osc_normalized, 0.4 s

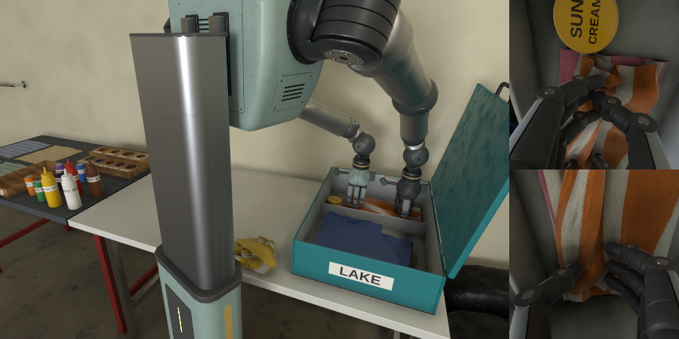R 640 -181 37, 4 2 -100, 92 39 4, 26, tips 0 -23 145, 23 21 146, 0 21 146, -23 21 146. L 580 -26 50, 3 1 -100, 92 38 3, 0, tips 0 7 145, 23 2 144, 0 -10 149, -23 3 144. Base. Camera -406 -522 648, 62 67 -41, 73 -68 -1

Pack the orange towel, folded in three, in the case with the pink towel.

[0.000, -0.002, 0.026, 0.000, 0.000, 0.000, 0.59, 0.000, 0.000, 0.000, 0.000, 0.000, 0.000, 0.000, 0.000, 0.000, 0.000, 0.000, 0.000, 0.002, 0.001, 0.002, 0.000, 0.000, 0.000, 1.00, 0.000, 0.123, 0.035, 0.000, -0.083, 0.013, 0.000, -0.114, 0.020, 0.000, -0.105, 0.018, 0.000, 0.000, 0.000]
